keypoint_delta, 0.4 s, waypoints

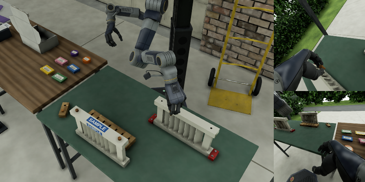R -149 980 1510, 53 76 -37, -58 1 -81, 56, tips 15 11 124, 21 82 126, 4 82 125, -12 83 122, -28 85 109. L 142 883 788, 0 100 0, -38 0 92, 8, tips 15 -34 124, 24 -58 125, 6 -57 125, -10 -43 57, -22 -41 52. Base. Camera 1109, -1 69 72, 100 2 0

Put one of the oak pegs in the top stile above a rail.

R500500500503500504498500497i500501500m500500500r500501500l500500500 L634506456497499486503499510t500494498i499503499m500503499r500500500l500500500 B500500500
